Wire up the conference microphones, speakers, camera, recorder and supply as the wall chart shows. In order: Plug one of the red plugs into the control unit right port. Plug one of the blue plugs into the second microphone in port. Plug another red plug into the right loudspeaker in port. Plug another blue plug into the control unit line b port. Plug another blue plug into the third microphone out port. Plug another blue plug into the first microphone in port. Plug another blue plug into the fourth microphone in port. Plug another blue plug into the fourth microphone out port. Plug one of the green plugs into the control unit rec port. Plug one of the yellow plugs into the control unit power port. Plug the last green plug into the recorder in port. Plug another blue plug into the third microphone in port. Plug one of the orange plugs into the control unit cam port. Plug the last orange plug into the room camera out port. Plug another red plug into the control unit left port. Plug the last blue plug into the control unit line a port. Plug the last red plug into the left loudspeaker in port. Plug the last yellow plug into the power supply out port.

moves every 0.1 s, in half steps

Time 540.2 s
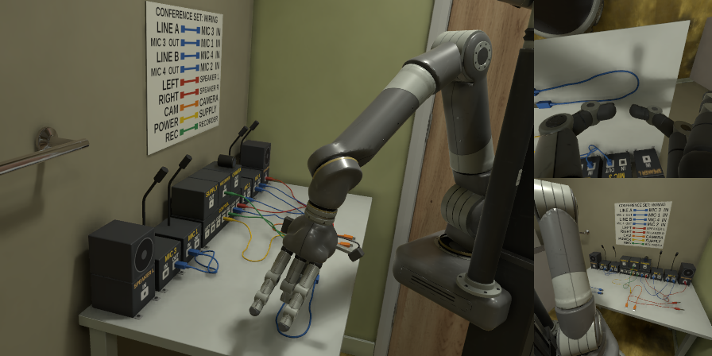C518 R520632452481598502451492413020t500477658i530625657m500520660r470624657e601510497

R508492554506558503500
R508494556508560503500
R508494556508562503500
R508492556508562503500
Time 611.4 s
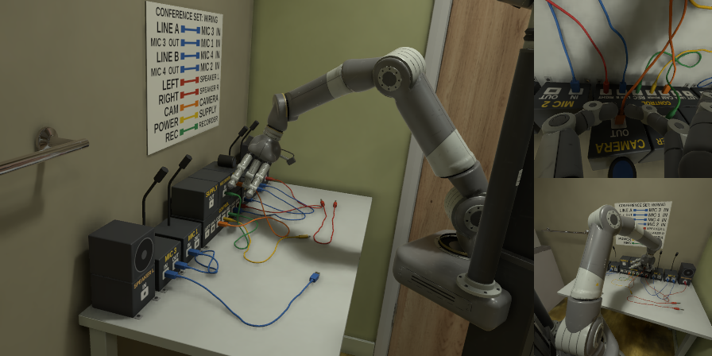C518 R490622587463593492482484403008t500480659i530624658m500511660r470624658e578522525

Rt500502498m500497498
Rt500510495i500498502m500488493r500498502
Rt500517490i500494505m500478484r500494505
Rt500517490i500491508m500477484r500492507
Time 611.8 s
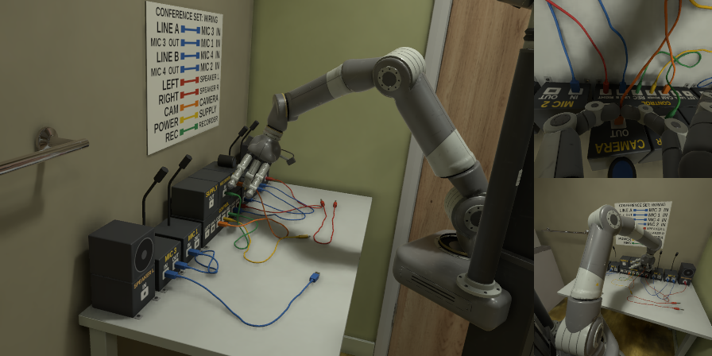C518 R490622587463593492482484403000t500484657i530622659m500506658r470623659e578522525

Rt500516491i500491507r500492507
Rt500516491i500492506m500477484r500492506
Rt500517490i500492506m500475483r500492506
R498498500t500518489i500492505m500474481r500493505
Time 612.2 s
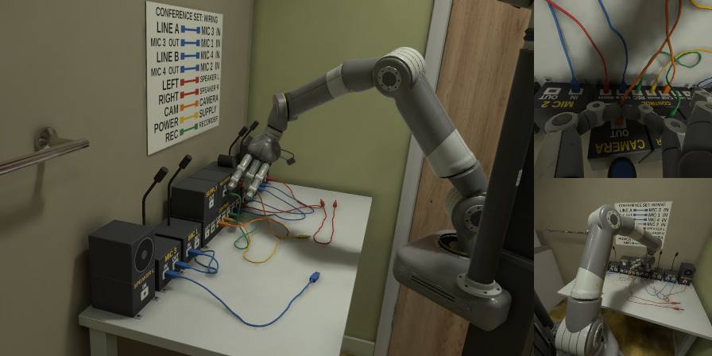C518 R490622587463593492482484403000t500485657i530612667m500507659r470613667e578522525

R494498501i500493504m500473481r500493504
R489498504t500519488i500497502m500472479r500496502
R481496505i500495503r500497502
R475496506t500520487i500494503m500471478r500494503
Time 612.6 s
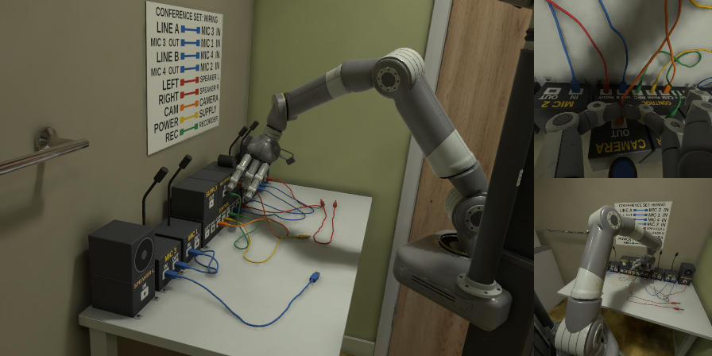C518 R490622587464593491481484403000t500486658i530606671m500507659r470607671e577523526

R471496508i500497502m500470478
R466496509i500497501r500496502
Ri500497501r500496502
Ri500498501r500496502
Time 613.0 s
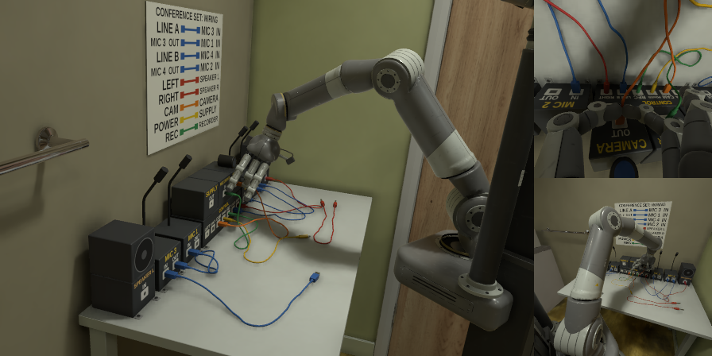C518 R490622587464593492480484403000t500487657i530599674m500508659r470600674e577523526

Ri500497501
Ri500496502r500497501
Ri500497501r500497501
Ri500497501r500497501
Rt500518488m500470478r500497501
Rt500512491i500506497m500479485r500505497
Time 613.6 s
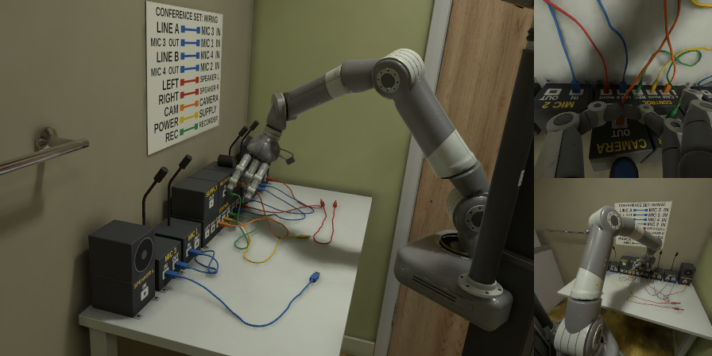C518 R490622587464593492480484403000t500487657i530595676m500508659r470597675e577523526

R469496507t500500497i500517491m500497495r500514492
R473496506t500492500i500522487m500511500r500523486
R479496503502498500500t500490502i500519487m500513502r500517489
R488496502t500488504i500514489m500515504r500514489
